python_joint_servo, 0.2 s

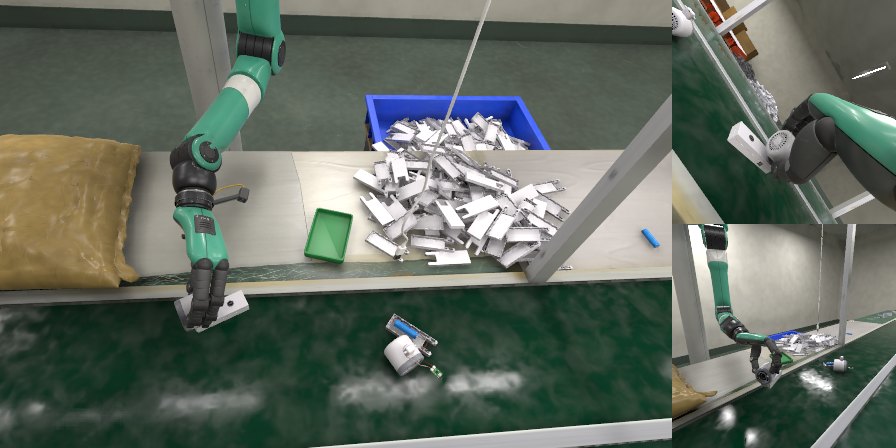R joints 62 -8 102 40 -28 -68, 414 -471 862, 25 -61 -75, 81 -29 50, 49, tips 22 23 153, 30 92 154, 6 93 155. Camera 766 -595 1532, -35 50 -79, 76 64 7
arm.servo_j([1.087, -0.145, 1.787, 0.699, -0.494, -1.195])
arm.gripper.move(0.049)
arm.move_thumb(0.022, 0.023, 0.153)
arm.move_index(0.030, 0.092, 0.154)
arm.move_middle(0.006, 0.093, 0.155)

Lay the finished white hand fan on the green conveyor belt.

arm.servo_j([1.016, -0.079, 1.655, 0.712, -0.410, -1.203])
arm.gripper.move(0.035)
arm.move_thumb(0.022, 0.042, 0.150)
arm.move_index(0.030, 0.081, 0.152)
arm.move_middle(0.006, 0.086, 0.153)
